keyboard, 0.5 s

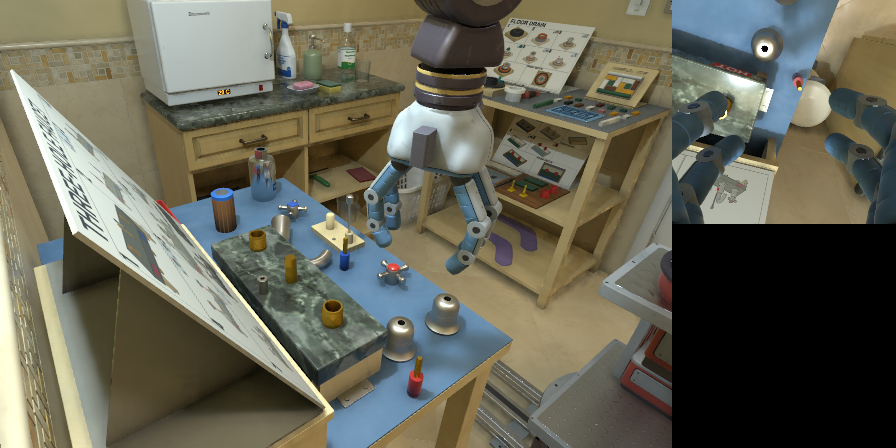R 103 251 382, 1 100 0, 83 -1 -55, 70, tips 18 -46 147, 18 39 147, -18 39 147, -18 -39 147. Base. Camera 467, 1 52 85, 100 -3 0

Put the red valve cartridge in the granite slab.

> d1 f72 s35 q8 x30 thumb 0 16 0 index 0 -10 0 middle 0 -10 0 ring 0 9 0
